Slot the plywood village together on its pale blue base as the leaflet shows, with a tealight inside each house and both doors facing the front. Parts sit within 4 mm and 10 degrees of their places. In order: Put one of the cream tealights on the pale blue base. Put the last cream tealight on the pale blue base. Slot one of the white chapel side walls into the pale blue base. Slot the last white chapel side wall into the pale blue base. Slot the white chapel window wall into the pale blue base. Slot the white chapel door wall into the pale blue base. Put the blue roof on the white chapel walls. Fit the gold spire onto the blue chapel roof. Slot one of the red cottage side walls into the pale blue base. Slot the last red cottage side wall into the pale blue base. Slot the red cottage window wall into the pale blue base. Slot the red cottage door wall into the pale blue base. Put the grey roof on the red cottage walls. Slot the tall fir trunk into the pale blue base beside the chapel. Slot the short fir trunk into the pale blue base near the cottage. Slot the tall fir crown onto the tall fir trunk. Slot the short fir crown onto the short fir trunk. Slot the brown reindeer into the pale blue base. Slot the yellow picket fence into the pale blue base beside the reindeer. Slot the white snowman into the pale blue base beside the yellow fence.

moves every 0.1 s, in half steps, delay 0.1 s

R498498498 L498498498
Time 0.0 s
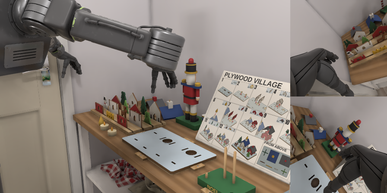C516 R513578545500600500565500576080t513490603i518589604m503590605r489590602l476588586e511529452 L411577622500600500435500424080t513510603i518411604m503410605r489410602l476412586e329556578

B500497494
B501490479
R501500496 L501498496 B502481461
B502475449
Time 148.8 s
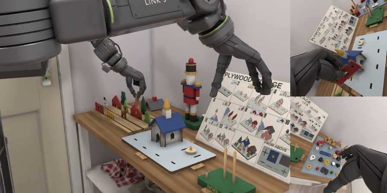C516 R545545404500600500598500521080t513490603i518589604m503590605r489590602l476588586e460508357 L493583540507599510401505515001t513467604i520453605m505453605r492465547l482465543e435514603

L576498416500550498500
L585498422500550498500
L592498429498550498500e585478449
L595500435497548496500e584472443
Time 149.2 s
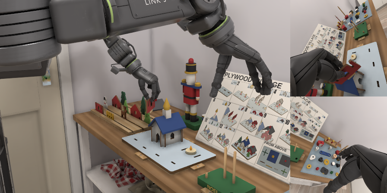C516 R545545404500600500598500521080t513490603i518589604m503590605r489590602l476588586e460508357 L507583526510599508410506543001t513467604i520453605m505453605r492465547l482465543e450512596

L596504439497548496500
L591514446497546496500
L582526453500540498500
L569538463500532498500
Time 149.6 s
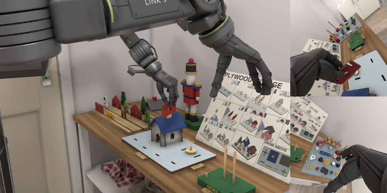C516 R545545404500600500598500521080t513490603i518589604m503590605r489590602l476588586e460508357 L520585518512599505422506563001t513467604i520453605m505453605r492465547l482465543e460508588

L556546471499524496500
L545552477497520496500
L536554482498516498500
L530554485500514498500
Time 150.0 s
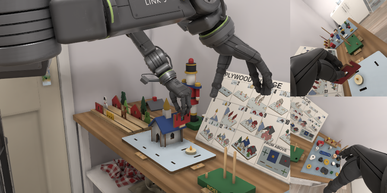C516 R545545404500600500598500521080t513490603i518589604m503590605r489590602l476588586e460508357 L530593512513599503433507574001t513467604i520453605m505453605r492465547l482465543e469508577

L528556486500512498500
L526556484500512498500
L526554484500514498500
L526554484500514498500
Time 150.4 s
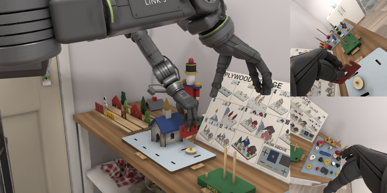C516 R545545404500600500598500521080t513490603i518589604m503590605r489590602l476588586e460508357 L535603509514599501439508579001t513467604i520453605m505453605r492465547l482465543e475511568

L528552486500514498500
L528550486500512498500e522528422
L524546486502512498500e513544439
L515532490502508500500e504538463
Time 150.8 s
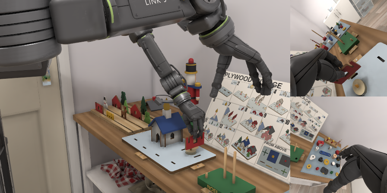C516 R545545404500600500598500521080t513490603i518589604m503590605r489590602l476588586e460508357 L540612506514599500445508583001t513467604i520453605m505453605r492465547l482465543e481513554

Le501524482
hold
hold
hold
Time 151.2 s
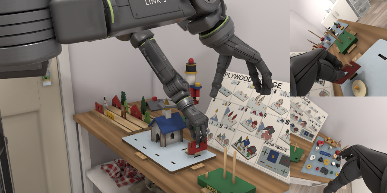C516 R545545404500600500598500521080t513490603i518589604m503590605r489590602l476588586e460508357 L542615505514599500447507585001t513467604i520453605m505453605r492465547l482465543e482518550

hold
L496506503500500498500
L496512503t502486495i498509497r500499499
L496516503
L496514503500500498500
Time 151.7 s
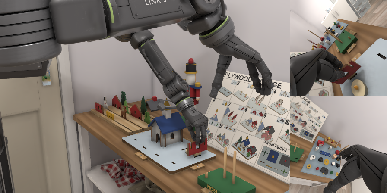C516 R545545404500600500598500521080t513490603i518589604m503590605r489590602l476588586e460508357 L542617506515599500447508585001t513467604i520453605m505453605r492464547l482465543e481520551

hold
hold
hold
Lt502482493i498509496
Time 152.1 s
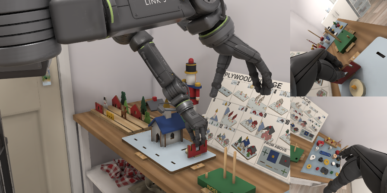C516 R545545404500600500598500521080t513490603i518589604m503590605r489590602l476588586e460508357 L542618506515599500448508585001t513467605i520454606m505453605r492464547l482465543e481521551

L498502500t503475488i497513494m499511494
L498504500
L498508500t504474488i498514494m499512494
L498512500
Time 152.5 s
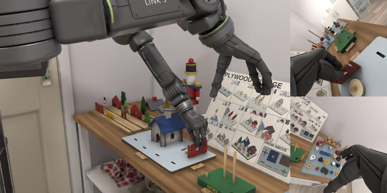C516 R545545404500600500598500521080t513490603i518589604m503590605r489590602l476588586e460508357 L542618505515599500447508585000t512467604i518454605m505453605r492464547l482465543e481522551

L498514502e495520497
hold
hold
hold
